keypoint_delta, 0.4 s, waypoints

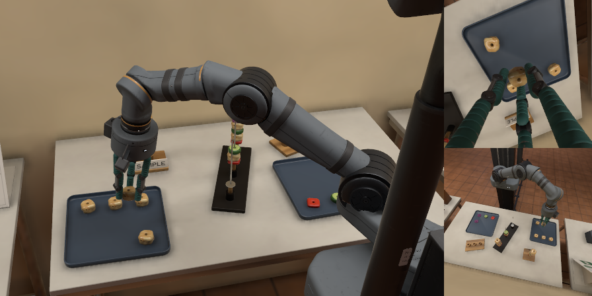R -206 813 948, -16 99 6, -82 -10 -56, 35. Base. Camera 939, 1 58 81, 100 -2 0

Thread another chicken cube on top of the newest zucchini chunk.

R572460563499499495507501507 B500500500
